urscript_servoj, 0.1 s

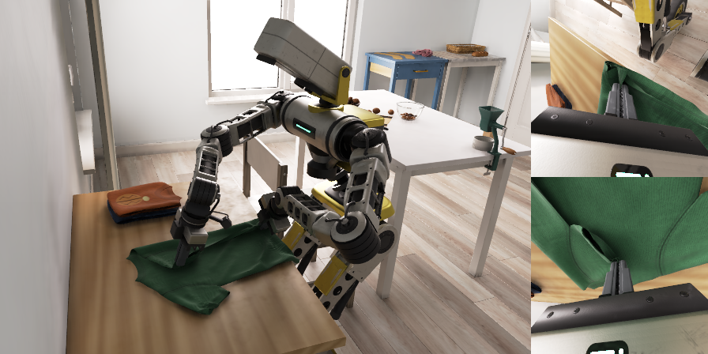R joints 79 -14 -89 50 -118 88 -114, 521 88 38, 26 -16 -95, 2 99 -16, 2. L joints 65 47 -101 139 -127 43 -81, 234 2 26, -2 -66 -75, -3 75 -66, 3. Torso joints 292. Base. Camera 803 1041 710, -44 -80 -41, -88 47 3
servoj([1.3763, -0.2481, -1.5573, 0.8770, -2.0605, 1.5389, -1.9916]) # right
rq_move(249) # right
servoj([1.1333, 0.8149, -1.7591, 2.4202, -2.2185, 0.7551, -1.4198]) # left
rq_move(249) # left
set_torso([0.292])
set_base([0.000, 0.000, 0.0000])

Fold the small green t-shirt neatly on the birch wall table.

servoj([1.3705, -0.2757, -1.5648, 0.8341, -2.0641, 1.5349, -1.9951]) # right
rq_move(252) # right
servoj([1.1248, 0.8262, -1.7637, 2.4166, -2.2216, 0.7340, -1.4331]) # left
rq_move(253) # left
